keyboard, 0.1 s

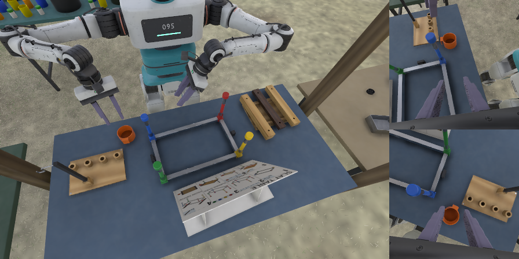R -310 625 412, 11 98 -18, -86 0 -51, 46. L -53 630 525, -51 85 -13, -24 0 97, 46. Base. Camera 854, 2 86 50, 100 -3 0

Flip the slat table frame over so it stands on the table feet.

R> d5 f3 s4 k2 q3 l1 L> d22 r4 w4 k1 e1 j2
